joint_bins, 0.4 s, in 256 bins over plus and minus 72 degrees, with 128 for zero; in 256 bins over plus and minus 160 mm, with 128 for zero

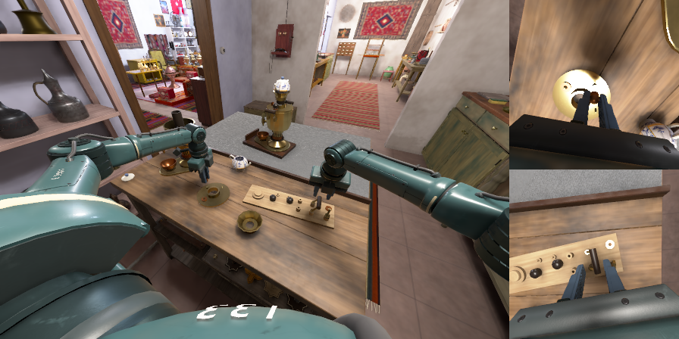R joints 84 -1 -95 56 77 -73 -129, 587 42 110, 25 4 -97, 15 -99 0, 33. L joints 69 67 -79 73 85 -79 -69, 476 496 74, 0 0 -100, 96 27 0, 17. Torso joints 400. Base. Head 30 38. Camera 104 43 550, 68 39 -62, 49 -87 0

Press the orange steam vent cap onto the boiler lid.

128 128 128 128 128 128 128 78 128 128 128 127 128 128 128 1 128 128 128 128 128 128
